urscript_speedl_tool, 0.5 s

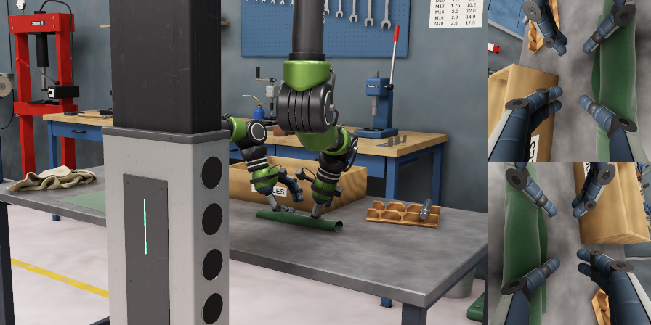R 215 415 1650, 3 67 74, 44 -67 59, 25, tips 0 -23 146, 12 19 147, -12 19 146. L 142 415 1705, 70 67 23, -44 67 -59, 25, tips 0 23 147, 12 -19 147, -12 -19 146. Base. Camera 458, 0 17 99, 100 0 0

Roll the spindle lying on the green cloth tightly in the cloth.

speedl(in_tool([0.002, 0.002, -0.001, 0.00, 0.00, 0.00]), a=5) # right
rq_move(188) # right
set_thumb([0.000, -0.008, -0.001]) # right
set_index([0.000, 0.012, 0.001]) # right
set_middle([0.000, 0.011, 0.000]) # right
speedl(in_tool([0.001, -0.002, -0.002, 0.00, 0.00, 0.00]), a=5) # left
rq_move(191) # left
set_thumb([0.000, 0.006, -0.003]) # left
set_index([0.000, -0.010, 0.000]) # left
set_middle([0.000, -0.010, 0.000]) # left
set_base([0.000, 0.000, 0.000])
